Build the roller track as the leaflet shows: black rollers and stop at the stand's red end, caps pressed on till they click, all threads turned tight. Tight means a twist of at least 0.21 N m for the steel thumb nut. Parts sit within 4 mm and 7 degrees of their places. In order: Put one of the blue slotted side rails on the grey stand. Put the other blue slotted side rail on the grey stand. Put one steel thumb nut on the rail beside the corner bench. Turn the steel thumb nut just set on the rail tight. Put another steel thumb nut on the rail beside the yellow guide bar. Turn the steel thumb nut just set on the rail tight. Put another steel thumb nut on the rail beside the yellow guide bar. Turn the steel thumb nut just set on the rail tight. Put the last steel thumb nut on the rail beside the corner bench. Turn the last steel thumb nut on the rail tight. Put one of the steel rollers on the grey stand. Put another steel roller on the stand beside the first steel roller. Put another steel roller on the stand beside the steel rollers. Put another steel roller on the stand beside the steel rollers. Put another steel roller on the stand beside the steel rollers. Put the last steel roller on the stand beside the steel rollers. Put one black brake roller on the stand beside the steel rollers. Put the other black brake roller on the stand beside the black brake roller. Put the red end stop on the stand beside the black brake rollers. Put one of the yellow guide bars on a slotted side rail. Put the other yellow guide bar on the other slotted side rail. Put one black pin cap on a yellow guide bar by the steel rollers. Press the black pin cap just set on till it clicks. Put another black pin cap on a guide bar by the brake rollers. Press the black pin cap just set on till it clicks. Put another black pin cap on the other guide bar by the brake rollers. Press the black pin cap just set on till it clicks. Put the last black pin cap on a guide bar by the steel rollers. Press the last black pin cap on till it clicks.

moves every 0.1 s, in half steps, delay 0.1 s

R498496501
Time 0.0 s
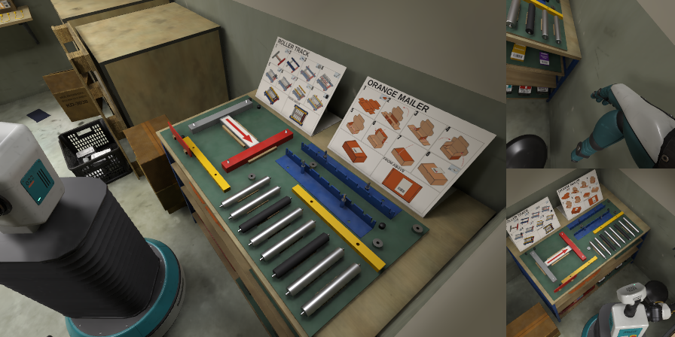C547 R441649244499600500600501498096t515488623i521606624m504606625r487607622l472604602e346639246

hold
Ri501500500r500489501l500498501
Ri502500500m501500500r500458494l502476507
Rm502500500r502436467l506446496
Rm502500500r503448447l507438468
Ri501500500r502475456l504461454
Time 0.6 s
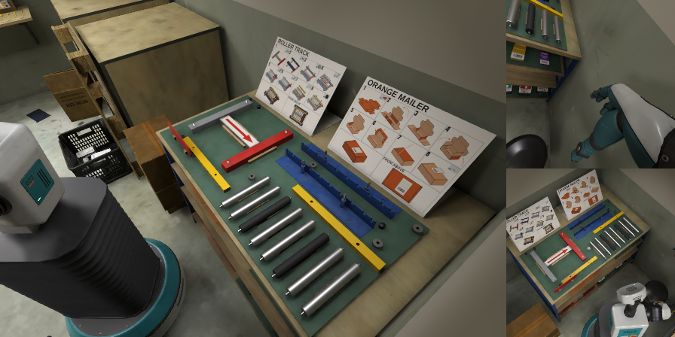C547 R441649244499600500600501498096t515488623i523605624m505606625r488564615l474579609e346639246

Rl502488462
hold
Rt500501500i500499500m500499500r500501495l501500494
R508500500499506502500t500512501i500485501m500488500
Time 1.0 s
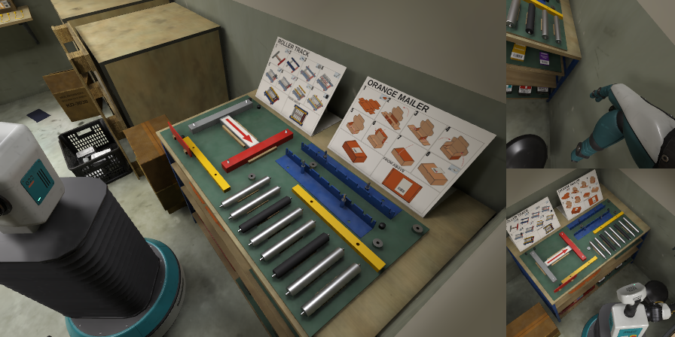C547 R441649244499600500600501498096t515488623i524605624m506606625r490539571l479539562e346639246

R524506497500512506500i500485501l500500499
R519510485501518511500t500515501i500487500m500488500
R494512465501520511500t500513500i500489500m500488500
R472508456500518508500t500513500i500488500m500488500
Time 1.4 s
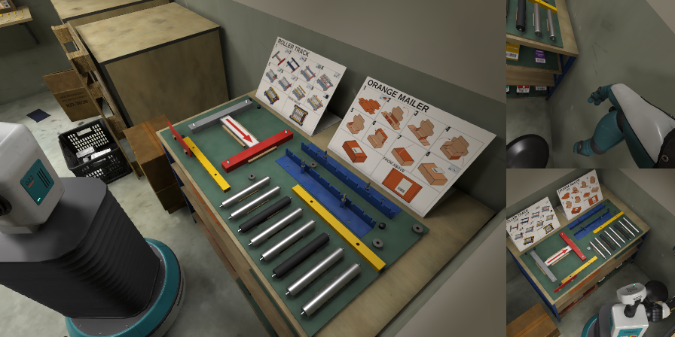C547 R444651242495600501599505490077t515500624i524590625m506595625r490540567l479539560e358648253

R466502460498512506500t500513500i500488500m500488500
R476500476499506504500t500512500i500488500m500488500
Rt500510500i500488500m500488500
Rt500509500i500488500m500488500
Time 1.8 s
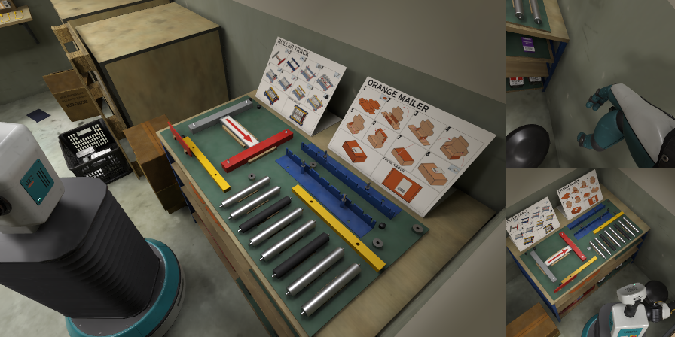C547 R439653234490600502598510481047t515516624i524576625m506580625r490540567l479539560e352643249

R499496504t500509500i500495500m500488500
Rt500509500i500495500m500495500
Rt500503500m500495500
Rt500504500
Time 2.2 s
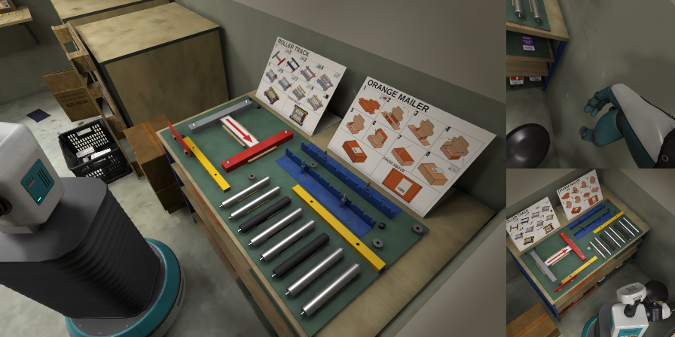C547 R439653234490600502598510481024t515527624i524566626m506566626r490540567l479539560e352643249

Rt501506498i500496499m500495498r500500499l500500499
R497494503t500501500i500499500m500499500l501500500
R495494503t499500500
Rt499498501i500502500
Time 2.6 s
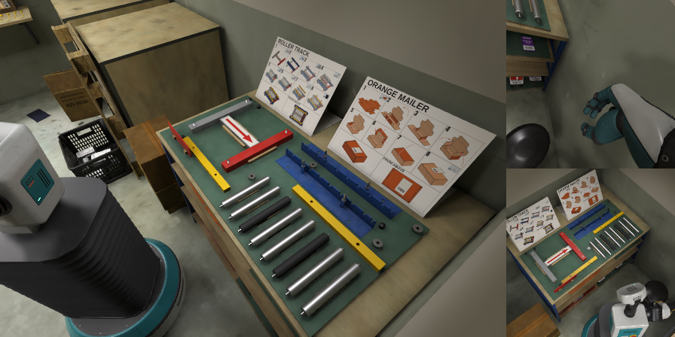C547 R439653234490600502598510481015t516532624i524562625m506562624r490540566l479539559e352643248

Ri500501500
hold
hold
B502500505
B505499514
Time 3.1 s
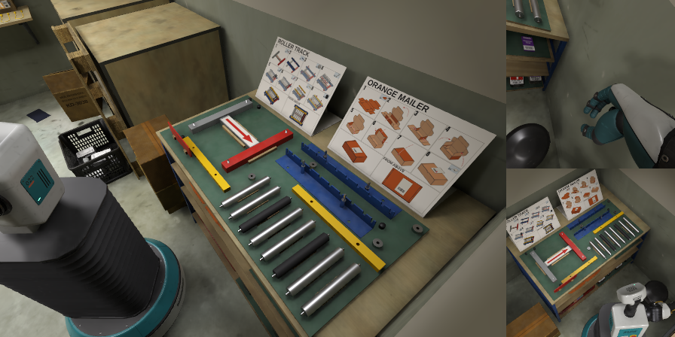C547 R438652234490600502598510481018t515530624i524563625m506563626r490540566l479539560e351642248

B508498524
B512497533
B515497542
B518497551
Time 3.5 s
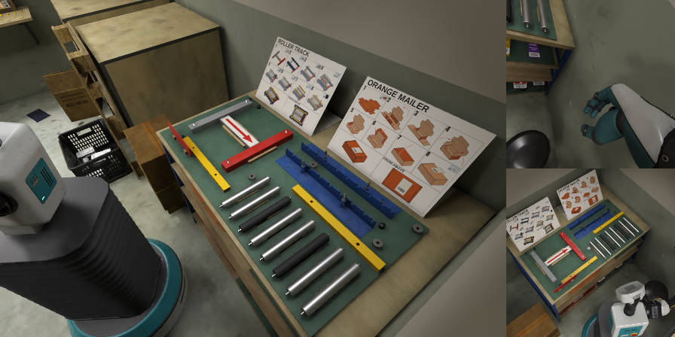C547 R450652242490600501599510487018t515530625i524563625m506563626r490540566l479539560e362643250

B520496558
B523496565
B525496570
B526496574
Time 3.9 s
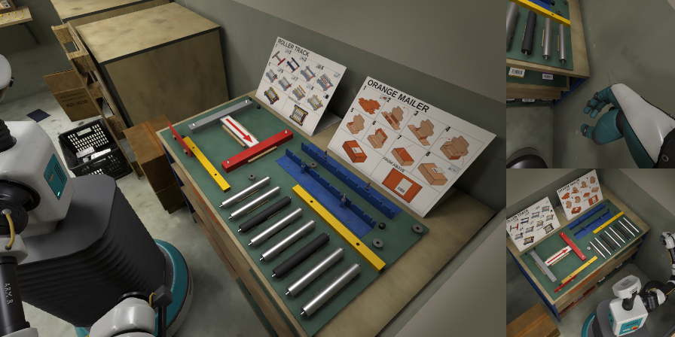C547 R479652266490600499599510505018t515530625i524563625m506563626r490540566l479539560e391643259

B527495577
B528495579
B528495580
R497496503 B527496578
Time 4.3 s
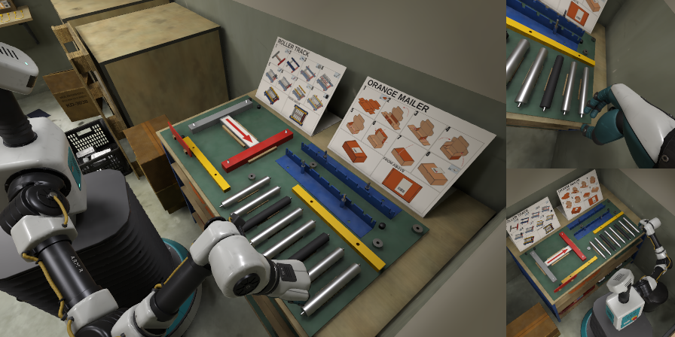C547 R511652306491600497596510528018t515530625i524563625m506563626r490540566l479539560e427643278

B527496576
B526496574
B525496570
B523496564
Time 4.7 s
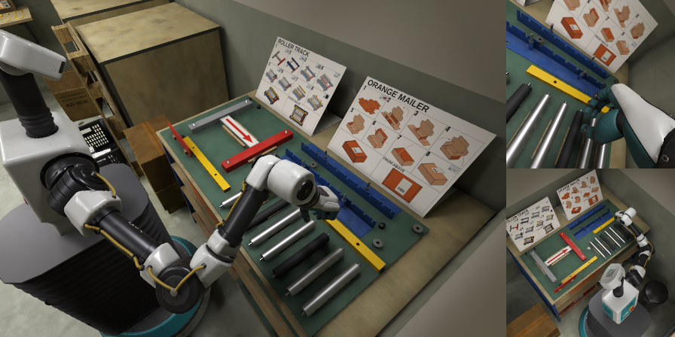C547 R532652352492600495586510549018t515530625i524563625m506563626r490540566l479539560e457643305

B520496556
B517497550
B514497542
B511497533
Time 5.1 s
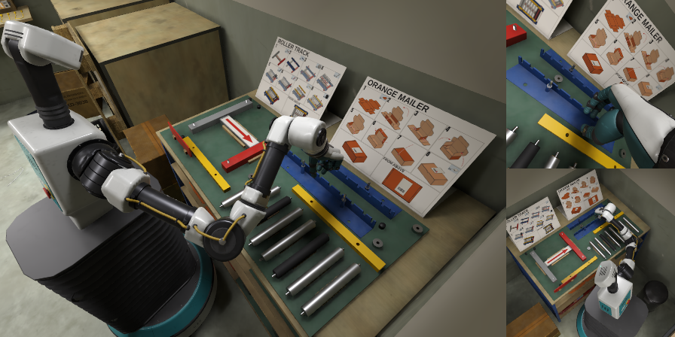C547 R541652390493599493576510564018t515530625i524563625m506563626r490540566l479539560e475642330

B508498523
B505499513
hold
hold
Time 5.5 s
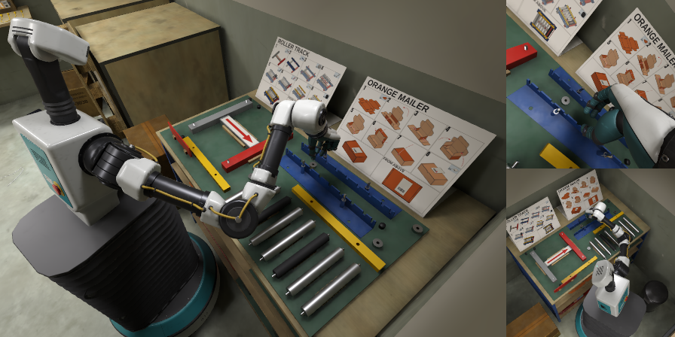C547 R543652406493599493571510569018t515530625i524563625m506563626r490540566l479539560e481642342

hold
hold
hold
hold
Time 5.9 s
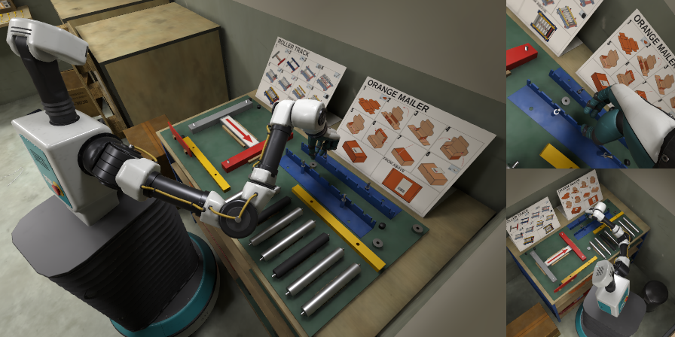C547 R543652406493600493571510569018t515530625i524563625m506563626r490540566l479539560e481642342

hold
hold
R496492499
R496478499e497490505
R497464499e495480512
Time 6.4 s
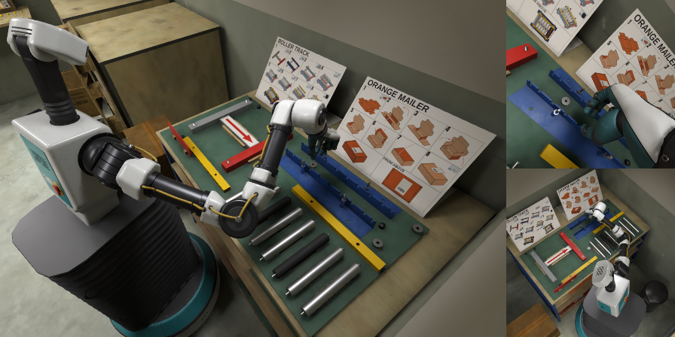C547 R543652406493600493571510569018t515530625i524563625m506563626r490540566l479539560e481642342

R497460499e494478514
R496480499e496490514
R498496501
R499502503
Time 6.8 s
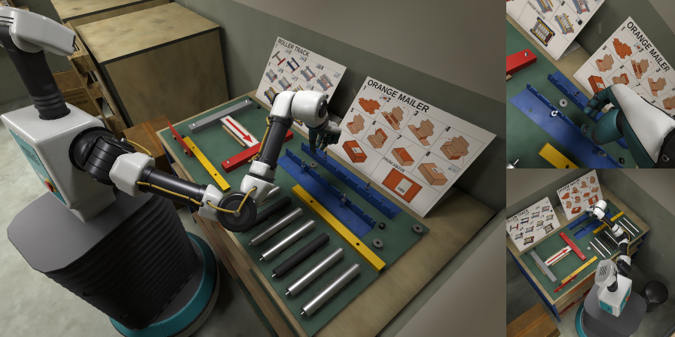C547 R542646405493600493571510569018t515530625i524563625m506563626r490540566l479539560e480638345

hold
hold
hold
R510514486497510503500
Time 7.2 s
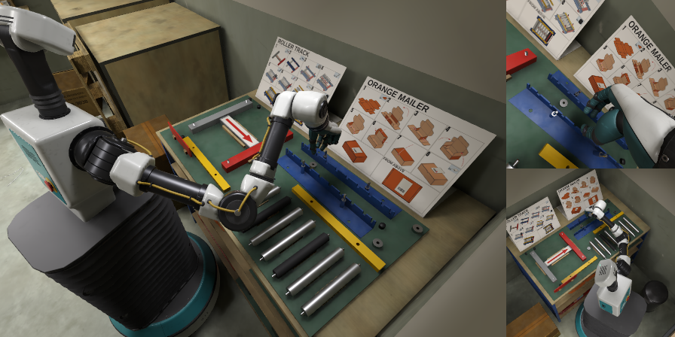C547 R543647406493600493571510569018t515530625i524563625m506563626r490540566l479539560e480639345

R526534475494520508500
R531542471493522511500
R525536473492520509500
R512520484495512504500
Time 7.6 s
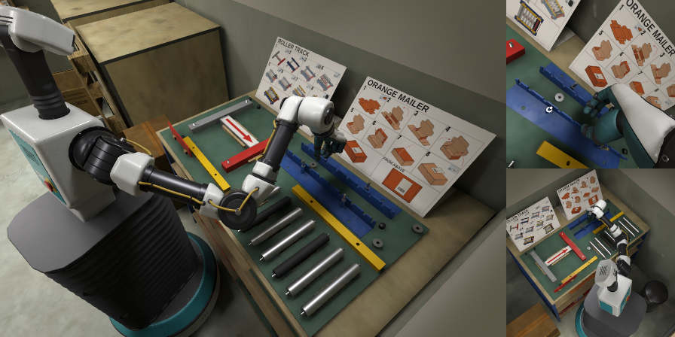C547 R547653402487599491578516561018t515530625i524563625m506563626r490540566l479539560e480641348

R502504493
hold
hold
R501520497
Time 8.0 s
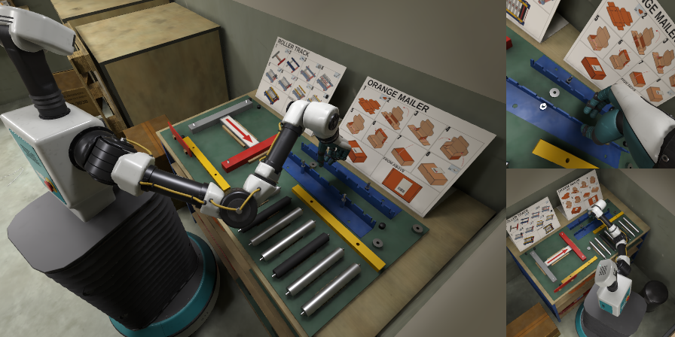C547 R549656399485598489581519556018t515530625i524563625m506563626r490540566l479539560e480642350

R506546492500502500500
R507564489
R505566490
R502562493
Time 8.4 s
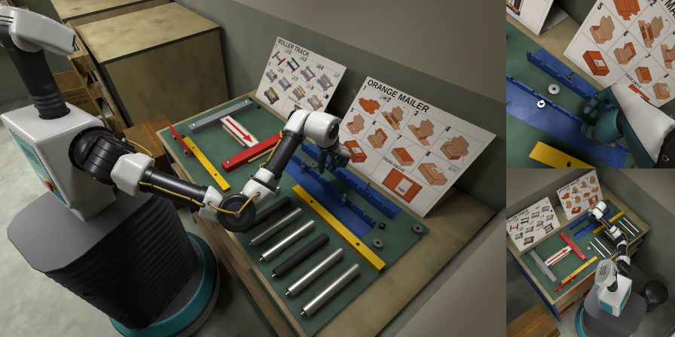C547 R551665398484598489581519555018t515530625i524563625m506563626r490540566l479539560e478645347

R499556496
R497542499
R497528499t500506500i500495500m500495500
R497512499
